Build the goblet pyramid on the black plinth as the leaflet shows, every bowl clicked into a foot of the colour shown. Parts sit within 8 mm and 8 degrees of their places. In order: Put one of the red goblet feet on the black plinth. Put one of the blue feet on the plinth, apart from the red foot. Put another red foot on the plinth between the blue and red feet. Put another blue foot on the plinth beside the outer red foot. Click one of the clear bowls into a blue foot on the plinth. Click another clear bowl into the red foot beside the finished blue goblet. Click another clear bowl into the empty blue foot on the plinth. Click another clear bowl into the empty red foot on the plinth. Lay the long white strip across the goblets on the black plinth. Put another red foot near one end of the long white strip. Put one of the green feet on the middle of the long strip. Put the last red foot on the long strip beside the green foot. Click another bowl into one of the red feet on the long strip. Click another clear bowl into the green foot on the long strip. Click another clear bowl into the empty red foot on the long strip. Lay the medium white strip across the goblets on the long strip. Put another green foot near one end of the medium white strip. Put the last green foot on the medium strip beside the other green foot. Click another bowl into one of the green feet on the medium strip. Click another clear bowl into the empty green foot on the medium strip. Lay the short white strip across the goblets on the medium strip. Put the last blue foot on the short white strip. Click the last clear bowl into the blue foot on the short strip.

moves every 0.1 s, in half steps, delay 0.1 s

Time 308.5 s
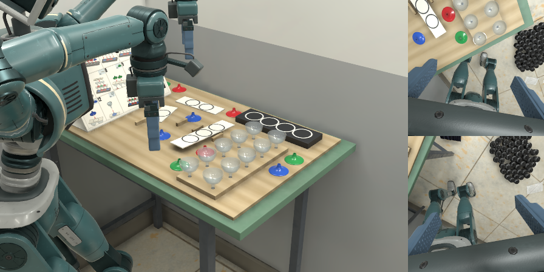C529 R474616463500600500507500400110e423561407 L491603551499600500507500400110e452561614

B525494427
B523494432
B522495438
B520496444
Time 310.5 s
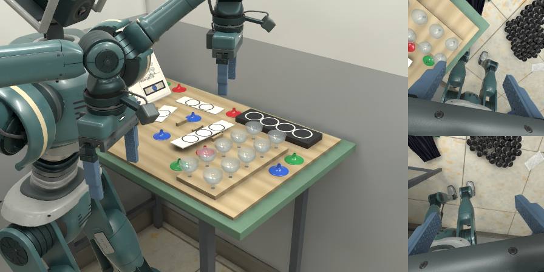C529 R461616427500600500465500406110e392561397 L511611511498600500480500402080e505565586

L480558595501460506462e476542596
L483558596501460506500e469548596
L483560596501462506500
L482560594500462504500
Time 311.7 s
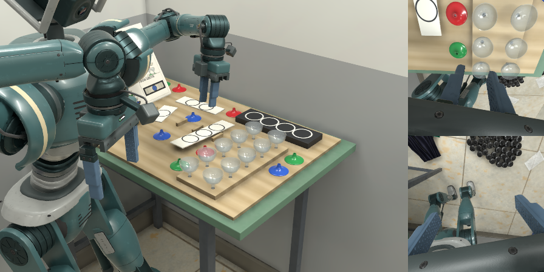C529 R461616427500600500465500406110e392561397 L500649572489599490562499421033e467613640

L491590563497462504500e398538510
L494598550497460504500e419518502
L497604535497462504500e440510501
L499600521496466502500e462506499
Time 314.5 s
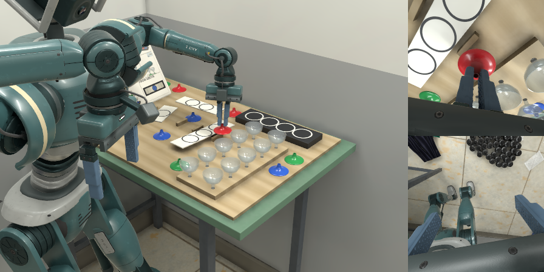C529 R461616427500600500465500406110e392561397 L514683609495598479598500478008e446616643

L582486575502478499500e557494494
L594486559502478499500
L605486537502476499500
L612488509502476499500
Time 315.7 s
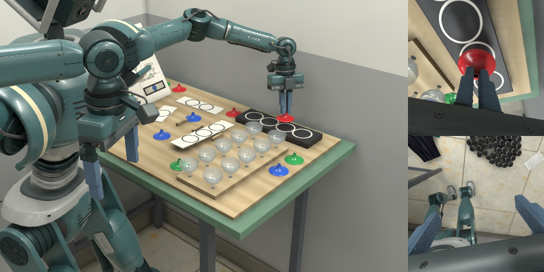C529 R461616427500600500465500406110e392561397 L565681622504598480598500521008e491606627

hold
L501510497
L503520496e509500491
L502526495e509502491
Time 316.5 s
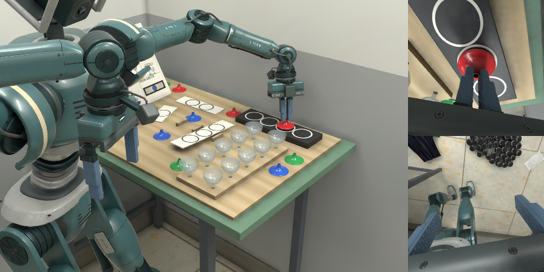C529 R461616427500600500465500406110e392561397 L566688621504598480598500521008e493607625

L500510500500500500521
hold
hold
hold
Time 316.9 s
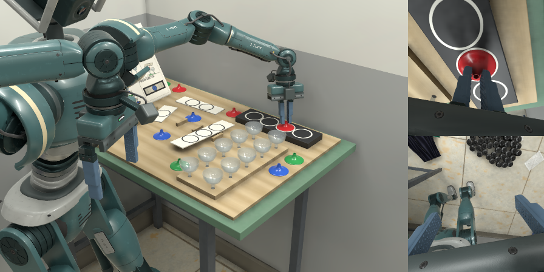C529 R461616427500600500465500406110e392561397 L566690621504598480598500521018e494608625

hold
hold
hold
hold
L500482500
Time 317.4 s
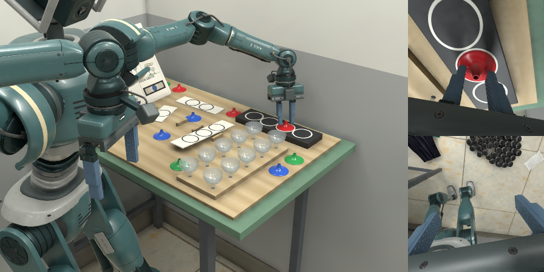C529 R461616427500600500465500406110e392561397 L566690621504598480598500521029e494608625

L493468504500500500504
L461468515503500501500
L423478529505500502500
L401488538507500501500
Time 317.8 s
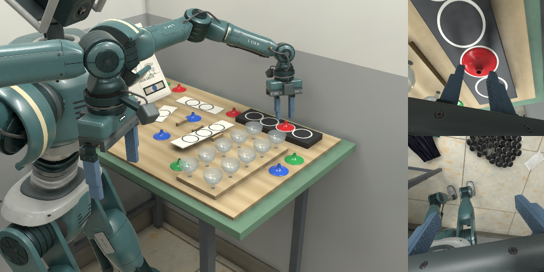C529 R461616426500600500465500406110e392561397 L563685622504598481598500521033e489606628

L395496541507500501500
L392500540508500503500
L393500540508500503500
L393500540508502503500
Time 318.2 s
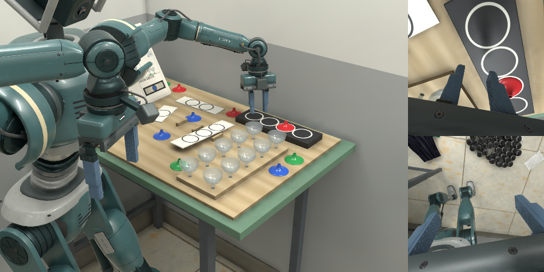C529 R461616427500600500465500406110e392561397 L541683630504599486598499521033e466610640

L393500540506502504500e394522512
L393500540506500504500
L393502540506500504500
L392502542508500503500e397502491
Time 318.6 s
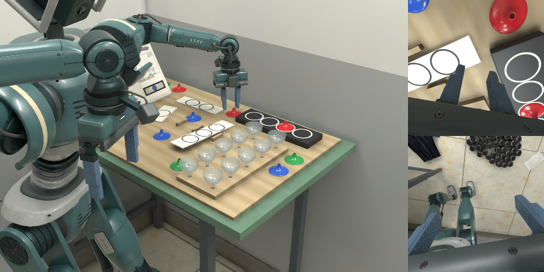C529 R461616427500600500465500406110e392561397 L518683639502600492598499520033e442615643

L393500542508500503500e398502483
L396502538508500503500e404496478
L406506535506500504500e417490476
L440520523504500503500e452498484
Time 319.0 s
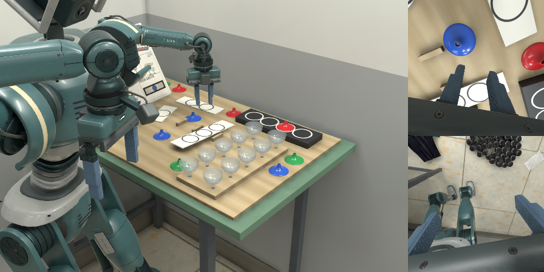C529 R461616427500600500465500406110e392561397 L495683648501600498598500520033e420615640

L476530510503500501500
L495524503
hold
hold
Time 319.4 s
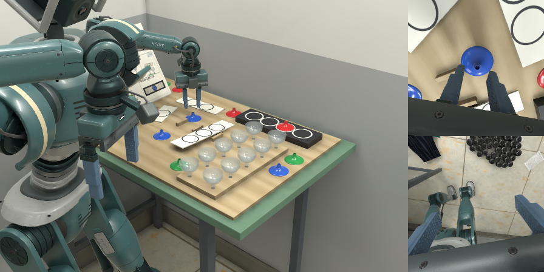C529 R461616427500600500465500406110e392561397 L486687651500600500598500520033e414615638

hold
L504514500500500500496
L506526499
L506530499
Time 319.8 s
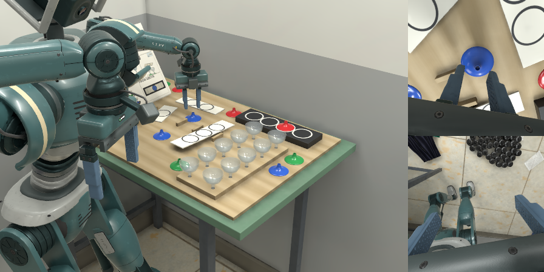C529 R461616427500600500465500406110e392561397 L486689651500600500598500520033e415615638

L502526499500500500477
L500516500
L500508500
hold
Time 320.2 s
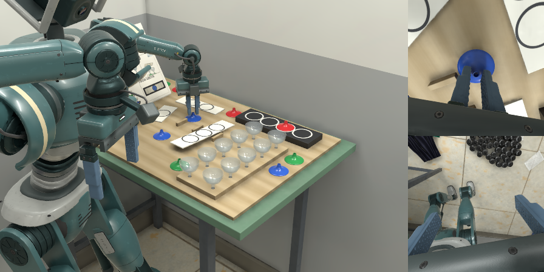C529 R461616427500600500465500406110e392561397 L487694651500600500598500520012e416616639

L500502500
hold
hold
L500486500e495500498
L504470500e497498499
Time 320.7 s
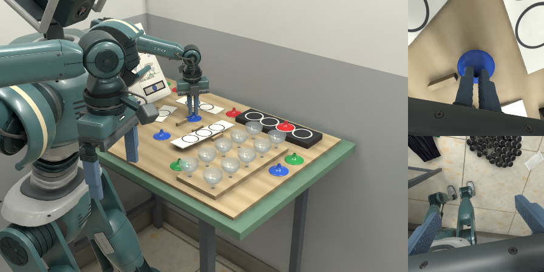C529 R461616427500600500465500406110e392561397 L487694651500600500598500520009e417616639

L531460496e521498507
L561458492e548494516
L586468489e575498521
L600478486e590498520
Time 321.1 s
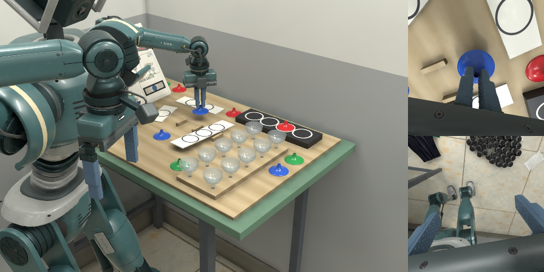C529 R461616427500600500465500406110e392561397 L496686650500600500598500520009e421615640

L606482485e604496516
L606484485e600492508
L605484486e606490501
L605484486e602484494
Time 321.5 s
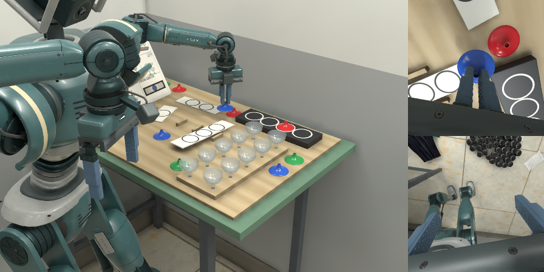C529 R461616427500600500465500406110e392561397 L519682647500600500598500520009e442614644

L602486485e603482487
L594490487
L563506491
L527522496
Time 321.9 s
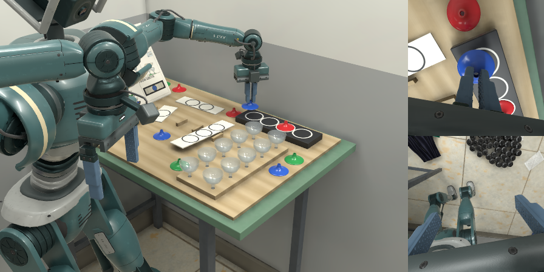C529 R461616427500600500465500406110e392561397 L540680643500600500598500520009e464611641

L504520500
hold
hold
hold
L502514499
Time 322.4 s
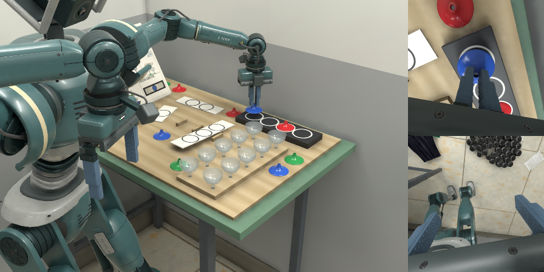C529 R461616427500600500465500406110e392561398 L541683643500600500598500520009e468610640

L502526499
L503530501
L501524502
L500516500
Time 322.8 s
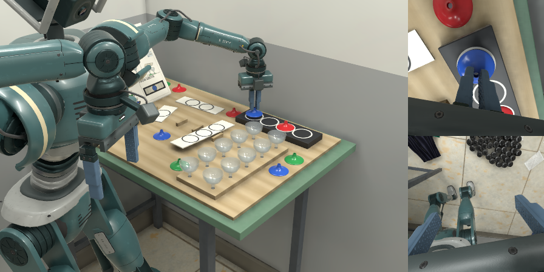C529 R461616427500600500465500406110e392561398 L541687643500600500598500520009e469610639

L499510498500500500521
hold
hold
L500500500
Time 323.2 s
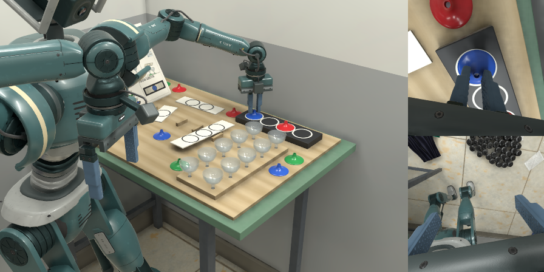C529 R461616427500600500465500406110e392561398 L541690643500600500598500520022e470609639

hold
hold
hold
L500482500
L494466505500500500504
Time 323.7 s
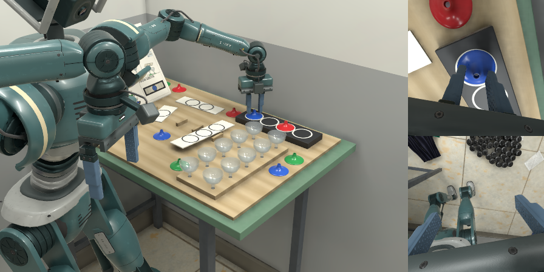C529 R461616427500600500465500406110e392561397 L541690643500600500598500520030e470609639

L468466529
L439476557
L424488571e421518517
L425500569e430520512
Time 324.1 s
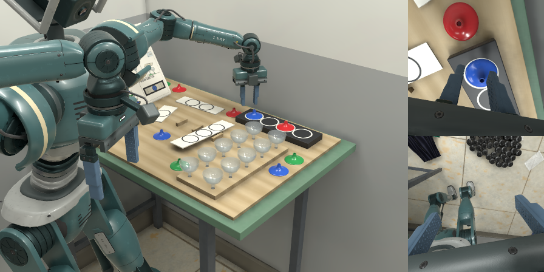C529 R461616427500600500465500406110e392561398 L535683649500600500598500520034e462610641

L451520545
L478532520
L496524504
hold
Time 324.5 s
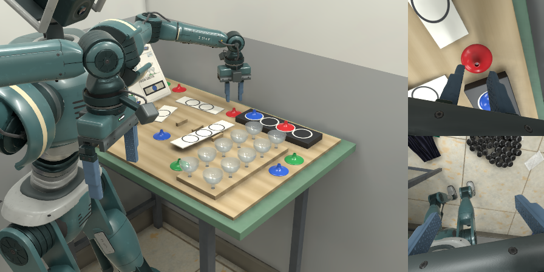C529 R461616427500600500465500406110e392561397 L524686659500600500598500520034e452613643

hold
hold
L502514499500500500496
L504530498
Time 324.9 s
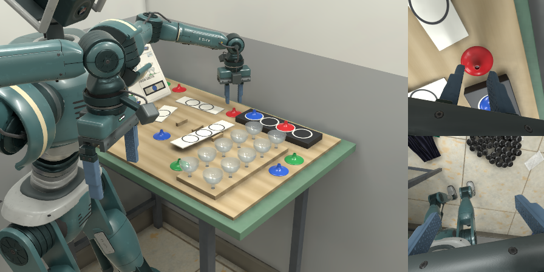C529 R461616427500600500465500406110e392561397 L524687659500600500598500520034e453613643

L503534501
L501526502500500500477
L500516500
L499508498
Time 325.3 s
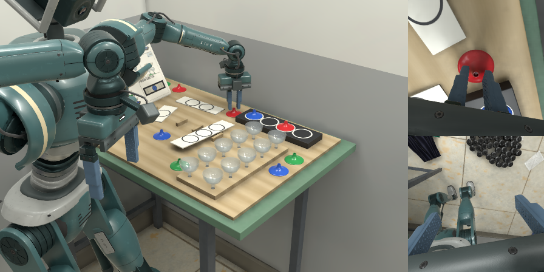C529 R461616427500600500465500406110e392561397 L524694659500600500598500520017e455612643

hold
L500502500
hold
L500502500500500500497
L500498500
L500484500
L502464499
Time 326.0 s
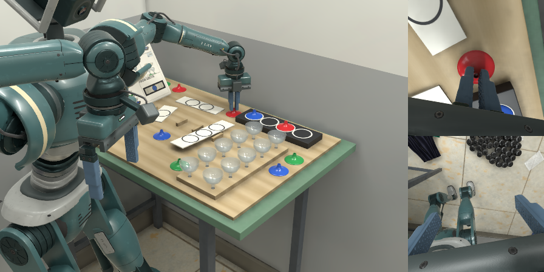C529 R461616427500600500465500406110e392561397 L524694659500600500598500520009e456612643

L507434492e483504502
L520414481e494502501
L545428460e525494497
L567458438e555488490
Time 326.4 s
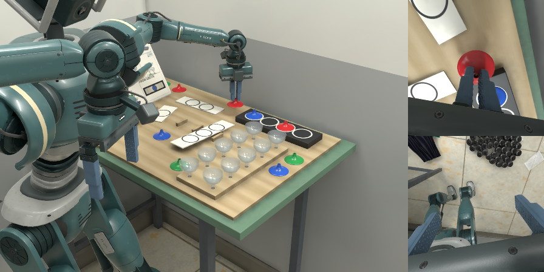C529 R461616427500600500465500406110e392561397 L526681657500600500598500520009e453613643

L582486426
L583504423
L581512424
L575514430
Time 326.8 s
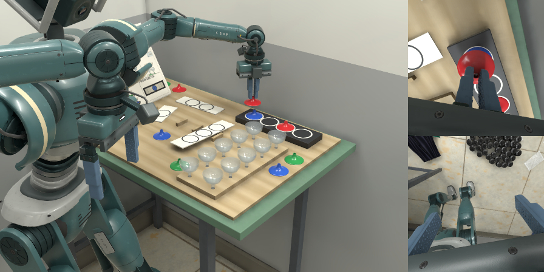C529 R461616427500600500465500406110e392561397 L542677643500600500598500520009e468609640

L550522453
L523528480
L505522497
hold
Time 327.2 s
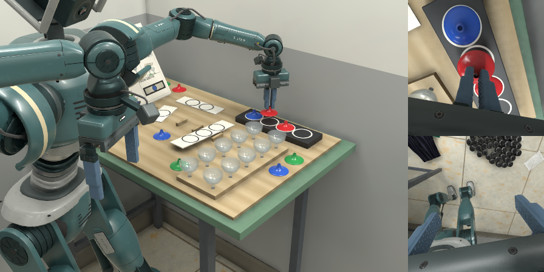C529 R461616427500600500465500406110e392561397 L553681632500600500598500520009e480607634

L500500500
hold
L500502500
L502514499
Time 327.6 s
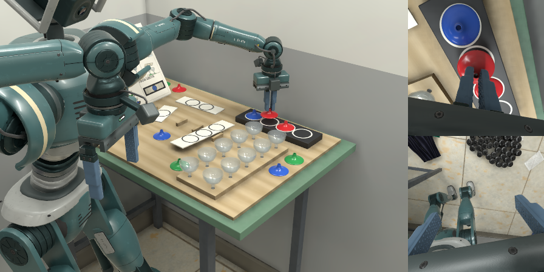C529 R461616427500600500465500406110e392561397 L553683632500600500598500520009e480608634

L504528498
L502530499
L500524500
L500516500
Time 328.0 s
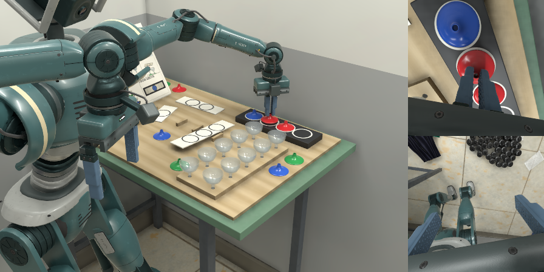C529 R461616427500600500465500406110e392561397 L553688632500600500598500520009e482608633

L500508500500500500521
L500504500
hold
hold
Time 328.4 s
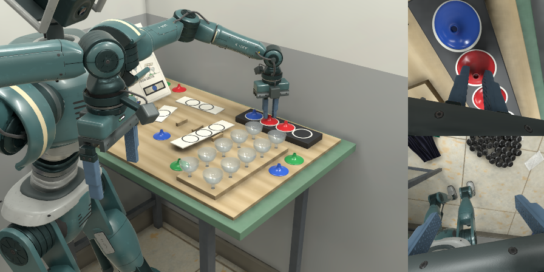C529 R461616427500600500465500406110e392561397 L553690632500600500598500520025e483608633

hold
hold
L500484500
L500466496500500500504
L500444478
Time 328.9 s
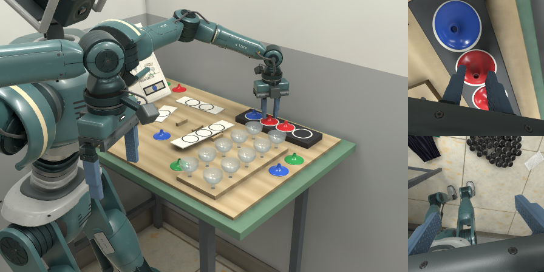C529 R461616427500600500465500406110e392561397 L553688632500600500598500520030e482608633

L498436456
L499454427
L499480404
L499496394
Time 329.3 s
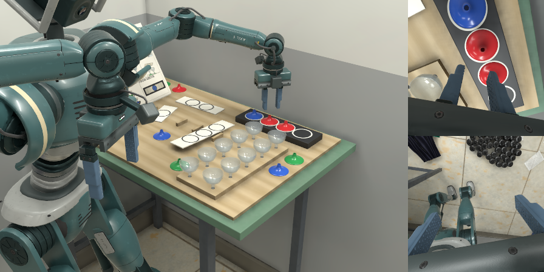C529 R461616427500600500465500406110e392561397 L553677623500600500598500520034e480607634

L498498392
Re500500500 L498498392e534486479
L498498392
L500498393
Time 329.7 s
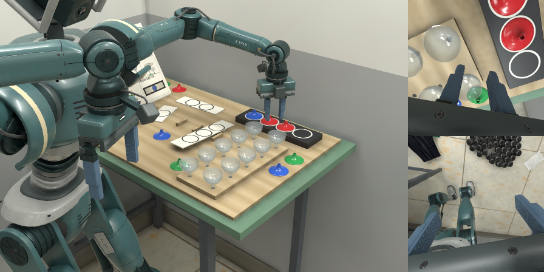C529 R461616427500600500465500406110e392561397 L553676600500600500598500520034e486606631

L498500392
L498500392
L500504395
L500526411
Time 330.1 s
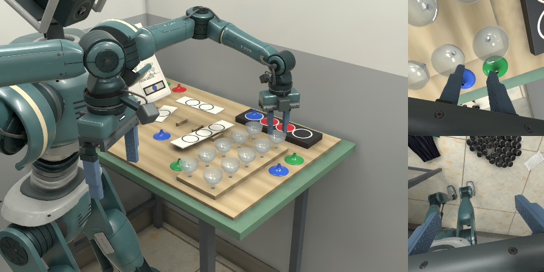C529 R461616427500600500465500406110e392561397 L553676577500600500598500520034e496604623

L499548431e539504456
L499552462
L500540487
L500524500
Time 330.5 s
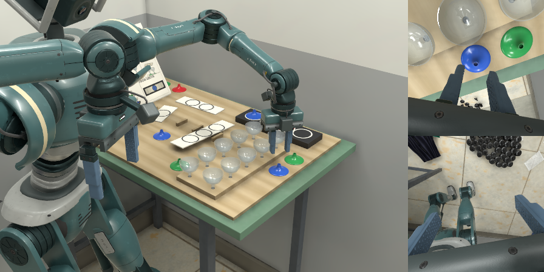C529 R461616427500600500465500406110e392561397 L552684561500600500598500520034e504604614

hold
hold
hold
L502516499500502500496
